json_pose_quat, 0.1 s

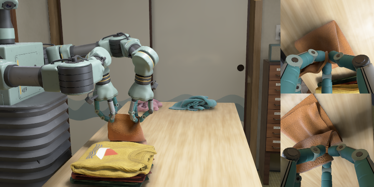R 407 43 937, 10 18 -98, -60 80 8, 4, tips 0 -11 143, 7 6 143, -9 4 143. L 511 59 936, -18 15 -97, 98 8 -17, 6, tips 0 11 145, 10 -5 144, -9 -6 144. Base. Camera 767 -1168 1290, -19 96 -20, 98 19 -3
{"right": {"position": [0.407, 0.043, 0.937], "rotation": [0.075, -0.311, 0.945, 0.068], "gripper": 0.004, "thumb": [0.000, -0.011, 0.143], "index": [0.007, 0.006, 0.143], "middle": [-0.009, 0.004, 0.143]}, "left": {"position": [0.511, 0.059, 0.936], "rotation": [0.117, -0.680, -0.724, 0.006], "gripper": 0.006, "thumb": [0.000, 0.011, 0.145], "index": [0.010, -0.005, 0.144], "middle": [-0.009, -0.006, 0.144]}, "base": [0.000, 0.000, 0.000]}

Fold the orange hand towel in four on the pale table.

{"right": {"position": [0.410, 0.031, 0.927], "rotation": [0.086, -0.303, 0.940, 0.128], "gripper": 0.006, "thumb": [0.000, 0.005, 0.134], "index": [-0.012, -0.007, 0.128], "middle": [0.012, -0.007, 0.127]}, "left": {"position": [0.516, 0.049, 0.926], "rotation": [0.164, -0.672, -0.722, -0.032], "gripper": 0.000, "thumb": [0.000, 0.004, 0.142], "index": [0.001, 0.000, 0.139], "middle": [0.000, 0.000, 0.139]}}
